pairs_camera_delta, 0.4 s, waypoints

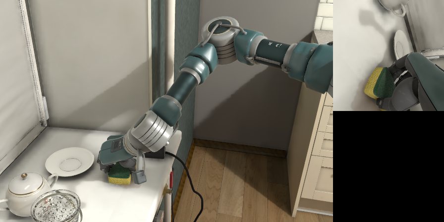R -126 157 992, 6 54 84, -99 -5 10, 38, tips 15 16 125, 21 68 126, 4 69 126, -13 64 122, -28 64 109. Camera 650, 1 -87 -50

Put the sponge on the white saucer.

position x=-31 y=-33 z=-9 rotation rx=-0.1 ry=-0.3 rz=+0.0 grip=-14 thumb thumb_x=+0 thumb_y=+7 thumb_z=-1 index index_x=+0 index_y=-3 index_z=-1 middle middle_x=+0 middle_y=-1 middle_z=+0 ring ring_x=+0 ring_y=+0 ring_z=+0 little little_x=+0 little_y=+0 little_z=+0
